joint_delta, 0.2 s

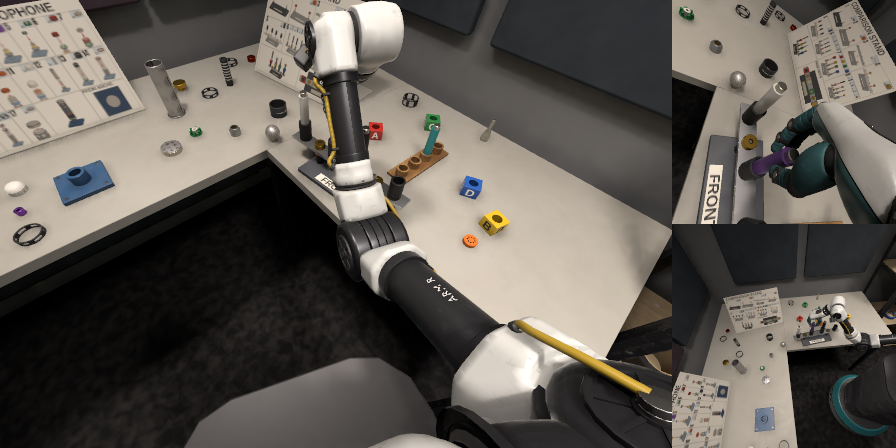R joints 59 -3 89 -2 -103 -2, 643 -206 180, 1 -1 -100, 100 5 0, 14, tips 14 31 124, 24 58 126, 6 61 125, -10 43 56, -22 42 50. Torso joints 255. Base. Head -18 48. Camera 122 -27 542, 55 -21 -81, -31 -95 3

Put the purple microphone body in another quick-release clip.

R492500500500508500487t503517494i498491497m500493496r500499500l501500500 B500500500
